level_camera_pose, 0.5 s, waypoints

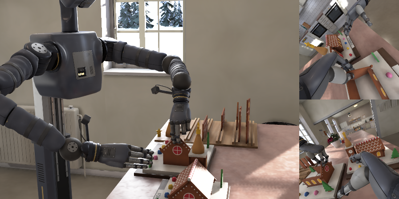R -53 456 1210, 57 44 69, 81 -20 -55, 96, tips 15 -12 123, 21 106 124, 4 106 125, -13 107 122, -28 104 102. L 93 451 1345, 6 100 6, 20 -8 98, 2, tips 15 -38 125, 25 -54 126, 6 -56 125, -10 -43 56, -22 -41 51. Base. Camera 1480, 0 22 98, 100 2 0
R487614553557544569581480445096t500500500i500500500m500500500r500500500l500500500 L523613586506600506520492598002t500500500i500500500m500500500r500500500l500500500 B500500500

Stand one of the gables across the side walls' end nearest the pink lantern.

L523612586506600506520492598016t500508499i500491499m500492500r500501502l500500503
